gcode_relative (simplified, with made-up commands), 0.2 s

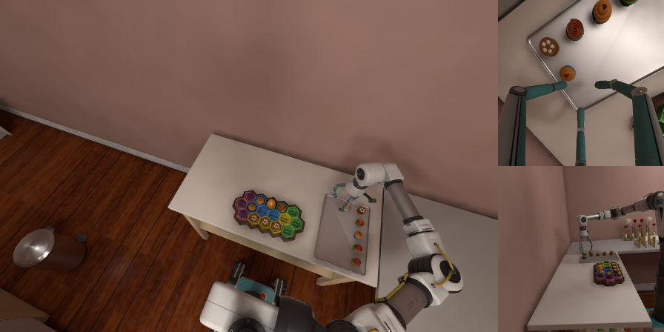R 600 -270 74, -1 0 -100, -50 87 0, 62, tips 0 -38 199, 32 19 199, -33 18 200. Base. Camera 62 16 1087, 48 19 -86, 35 -94 -1

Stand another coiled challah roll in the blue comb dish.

G91 G1 X6.6 Y-23.2 Z-8.2 A0.0 B0.0 C0.0 S62.6
